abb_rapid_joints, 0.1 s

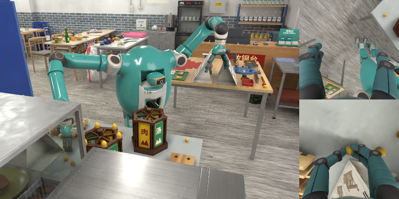R joints 62 106 -91 100 103 -49 18, 308 -566 21, -1 1 -100, 96 -26 -1, 9, tips 0 -15 144, 12 10 146, -12 13 146. L joints 6 136 21 109 -43 86 -60, 340 328 370, 0 0 -100, 0 -100 0, 126, tips 0 75 145, 12 -74 147, -12 -74 147. Torso joints 474. Base. Camera 1453 -594 756, -85 36 -39, 39 92 0
T_ROB_R: MoveAbsJ [62.0,105.6,-91.0,99.5,103.4,-49.1,18.2], vmax, fine, tool0;
T_ROB_R: g_MoveTo 9.2;
T_ROB_R: Set_thumb [0.0,-14.5,144.5];
T_ROB_R: Set_index [11.5,10.4,146.4];
T_ROB_R: Set_middle [-11.5,13.2,146.2];
T_ROB_L: MoveAbsJ [5.6,136.3,21.0,108.8,-42.8,85.7,-60.4], vmax, fine, tool0;
T_ROB_L: g_MoveTo 126.1;
T_ROB_L: Set_thumb [0.0,75.1,145.4];
T_ROB_L: Set_index [11.5,-74.1,146.5];
T_ROB_L: Set_middle [-11.5,-74.1,146.5];
Set_torso [473.7];
Set_base [0.0,0.0,0.0];

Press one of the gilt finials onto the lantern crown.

T_ROB_R: MoveAbsJ [62.3,106.2,-90.6,99.9,103.5,-49.7,18.1], vmax, fine, tool0;
T_ROB_R: g_MoveTo 0.0;
T_ROB_R: Set_thumb [0.0,15.5,126.0];
T_ROB_R: Set_index [11.5,-13.9,133.5];
T_ROB_R: Set_middle [-11.5,-12.9,133.2];
Set_base [0.1,-0.1,0.0];
